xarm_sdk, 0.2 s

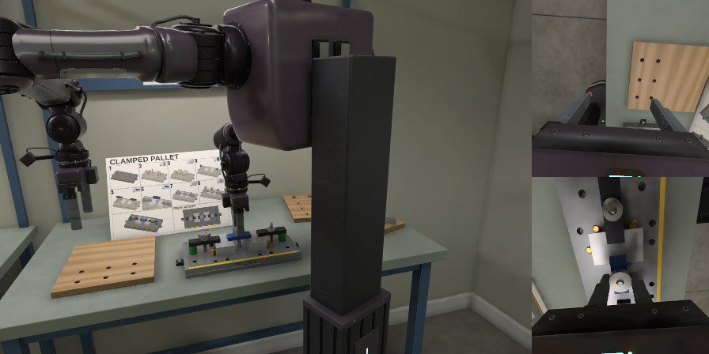R 304 3 89, 0 0 -100, -92 39 0, 34. L 346 410 226, 0 0 -100, 91 -40 0, 102. Base. Camera -537 547 525, 76 -59 -27, -62 -79 -2
right.set_servo_cartesian([304.1, 2.6, 88.8, 180.0, -0.3, -113.1])
right.set_gripper_position(263)
left.set_servo_cartesian([346.5, 410.2, 226.4, -179.9, 0.0, 66.1])
left.set_gripper_position(786)
base.move(0.0, 0.0, 0.0)

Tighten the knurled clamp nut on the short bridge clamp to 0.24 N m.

right.set_servo_cartesian([304.4, 3.0, 89.3, 180.1, 0.1, -124.6])
right.set_gripper_position(2)
left.set_servo_cartesian([346.7, 410.4, 226.3, -179.9, -0.1, 66.1])
base.move(0.1, 0.0, 0.0)
